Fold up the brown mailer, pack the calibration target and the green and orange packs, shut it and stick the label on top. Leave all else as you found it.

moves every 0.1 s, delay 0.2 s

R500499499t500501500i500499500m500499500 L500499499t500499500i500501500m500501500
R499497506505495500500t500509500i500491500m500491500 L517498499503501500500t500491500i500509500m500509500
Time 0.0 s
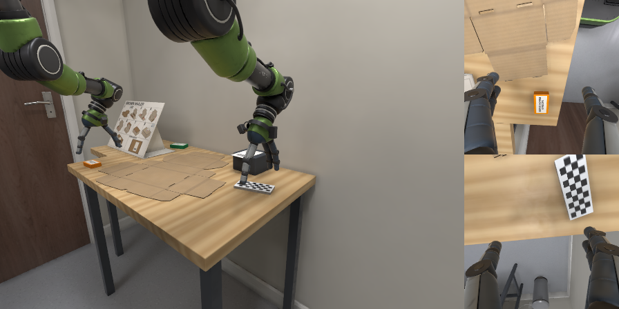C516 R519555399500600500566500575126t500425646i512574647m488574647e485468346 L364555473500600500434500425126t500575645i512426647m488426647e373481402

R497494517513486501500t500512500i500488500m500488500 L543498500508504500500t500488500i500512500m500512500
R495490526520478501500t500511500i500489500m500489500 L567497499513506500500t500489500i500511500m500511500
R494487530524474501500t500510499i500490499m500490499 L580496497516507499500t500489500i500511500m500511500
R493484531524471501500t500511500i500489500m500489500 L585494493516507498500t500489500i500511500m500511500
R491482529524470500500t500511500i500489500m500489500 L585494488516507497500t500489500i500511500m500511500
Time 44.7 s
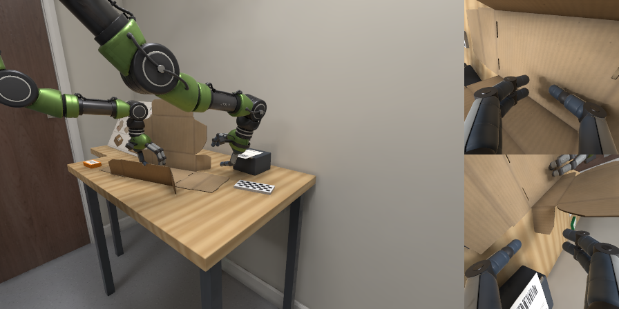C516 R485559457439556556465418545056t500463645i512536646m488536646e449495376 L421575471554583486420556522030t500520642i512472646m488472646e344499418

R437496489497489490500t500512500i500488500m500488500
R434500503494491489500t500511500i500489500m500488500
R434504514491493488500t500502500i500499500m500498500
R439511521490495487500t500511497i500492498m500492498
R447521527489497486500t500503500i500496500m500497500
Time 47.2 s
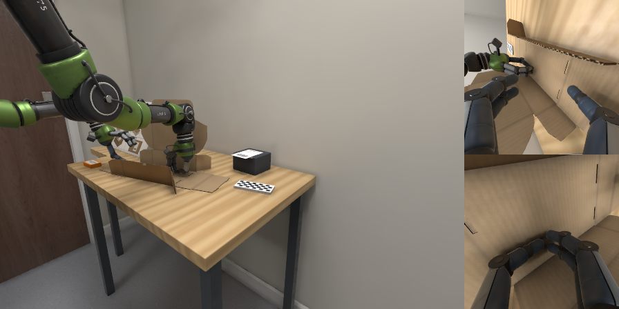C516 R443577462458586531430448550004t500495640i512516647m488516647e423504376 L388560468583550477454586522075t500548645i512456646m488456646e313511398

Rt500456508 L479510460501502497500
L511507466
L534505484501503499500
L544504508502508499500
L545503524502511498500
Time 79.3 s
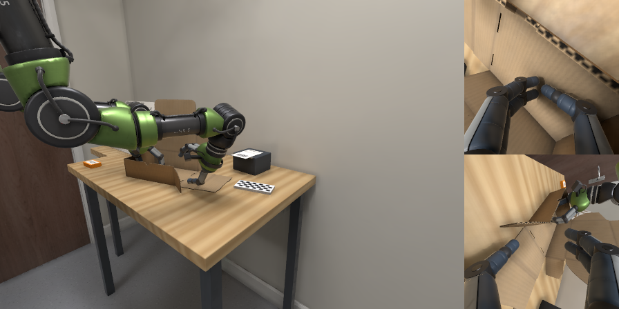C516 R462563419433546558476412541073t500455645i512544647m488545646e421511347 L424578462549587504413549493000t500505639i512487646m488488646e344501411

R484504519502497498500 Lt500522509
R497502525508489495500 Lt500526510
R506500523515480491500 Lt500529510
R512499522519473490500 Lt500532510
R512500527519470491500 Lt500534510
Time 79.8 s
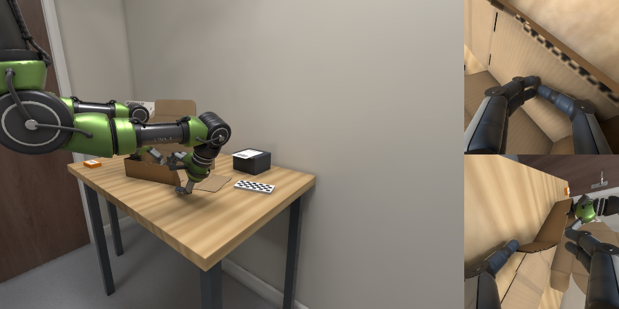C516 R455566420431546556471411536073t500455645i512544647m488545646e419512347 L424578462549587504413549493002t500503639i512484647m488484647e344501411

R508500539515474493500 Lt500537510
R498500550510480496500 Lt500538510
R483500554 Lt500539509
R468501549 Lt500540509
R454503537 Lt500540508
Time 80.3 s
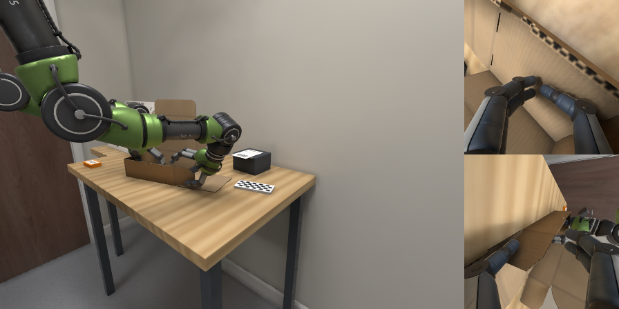C516 R457566433418542539456410504073t500455645i512544647m488545646e431508359 L424577462549587504413550493005t500507641i512484647m488484647e345501411

R448504523 Lt500541508
R448504507 Lt500542507
R456503496
R471502493 Lt500541507
hold
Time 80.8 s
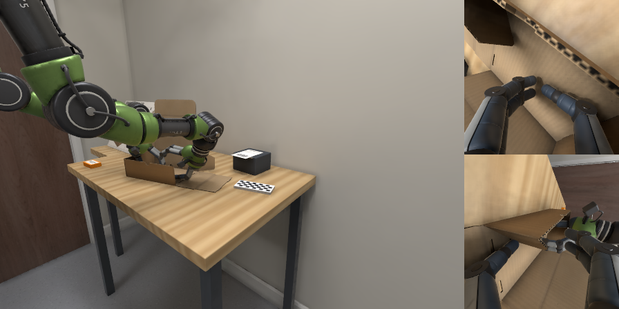C516 R441567444417542537455411502073t500454645i512544647m488545646e425509359 L425577462550587504414550493007t500508642i512484647m488484647e345501411

R494500499
hold
hold
R505499502
R523497507
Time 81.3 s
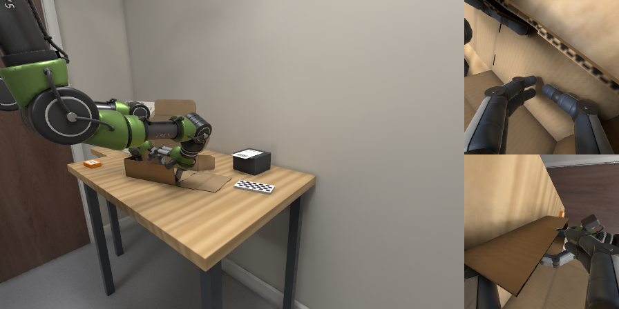C516 R434567442417542538455411501073t500454645i512544647m488545646e421511355 L425577462550587504414550493008t500509642i512484647m488484647e345501411

R542495509
R557494505
R557494498
R541495496
hold
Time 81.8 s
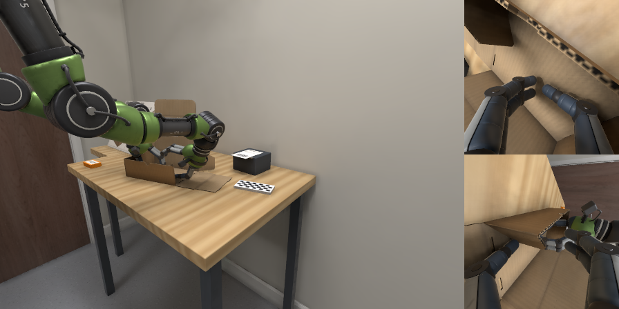C516 R449565444417542538456410501073t500454646i512544647m488545646e430508362 L425577462550587504414550493008t500509642i512484647m488484647e345501411

Lt500540507
hold
R500500501
hold
hold
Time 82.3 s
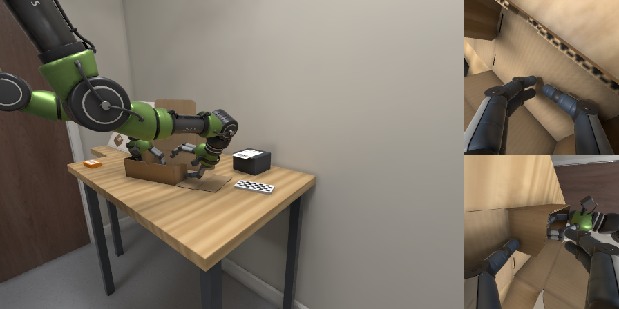C516 R455565443417542538455411501073t500454646i512544647m488545646e433506364 L425577462550587504414550493008t500510642i512484647m488484647e345501411

hold
R499501502
hold
R499501503
hold
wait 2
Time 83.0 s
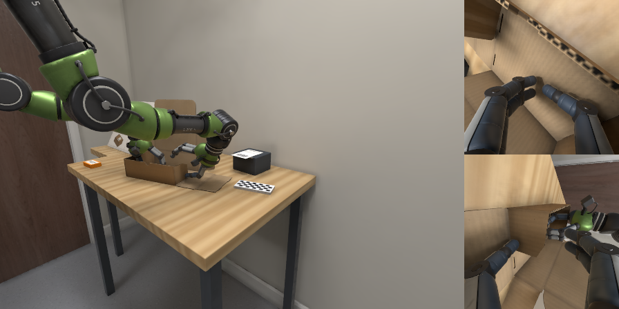C516 R455565443417542537455411501073t500454646i512544647m488545646e433506364 L425577462550587504414550493008t500510642i512484647m488484647e345501411

R510501510509496491500t500494500i500506500m500506500
R520501519518492482500t500486500i500515500m500514500
R528501527525490475500t500486500m500514500
R532502531527489473500
R533504536525489474500
R535506540523488476500
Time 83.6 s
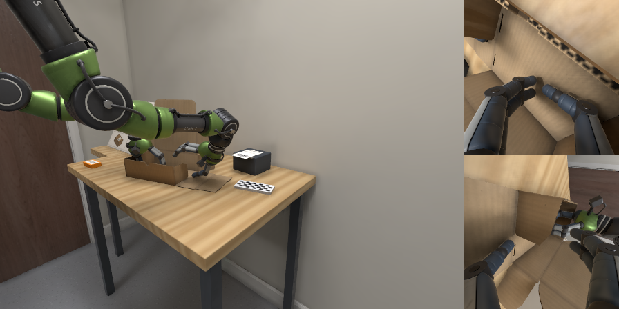C516 R461565449422549540441421481098t500442646i512557647m488557647e434506365 L425577462550587504414550493008t500510642i512484647m488484647e345501411

R536508545521488478500t500499500
R534510546519488481500i500501500
R521508542513492486500
R504505534
R488502519503499496500
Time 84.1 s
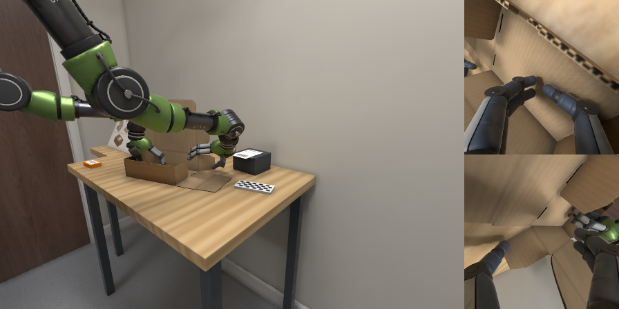C516 R473568463430557543429449452102t500440646i512559647m488559646e442500373 L425577462550587504414550493008t500510642i512484647m488484647e345501411

R481500505501500499500
R487498488496501503500
R496495477491503508500
R502492474484507514500
R501491476479510518500
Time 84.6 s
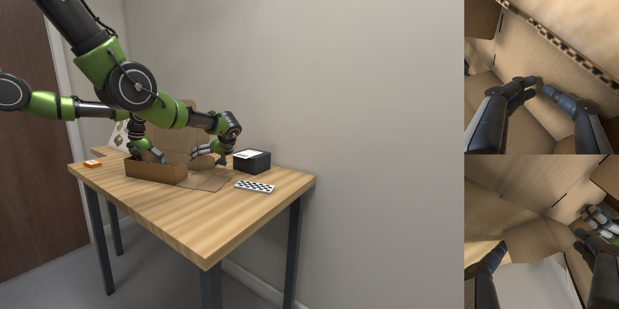C516 R471569469432558544428455448104t500439646i512559647m488559646e442499375 L425577462550587504414550493008t500510642i512484647m488484647e345501411

R494490478478514522500t500502500
R487490478479517523500t500502500
R474491477484515519500t500502500
R462493478490510514500
R451496486495505508500
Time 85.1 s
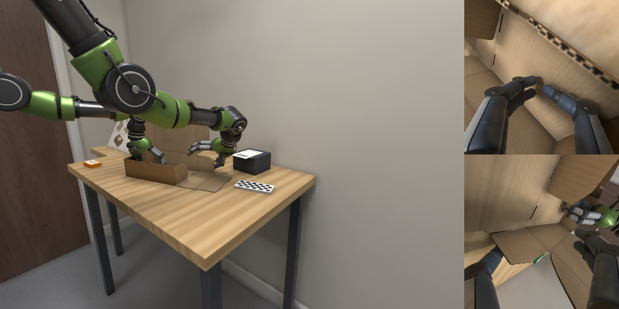C516 R469565459425551541437427475103t500439645i512559647m488559646e441501372 L425577462550587504414550493008t500510642i512484647m488484647e345501411

R445499497
R446503512
R452505524t500501501
R463505533
R475505536
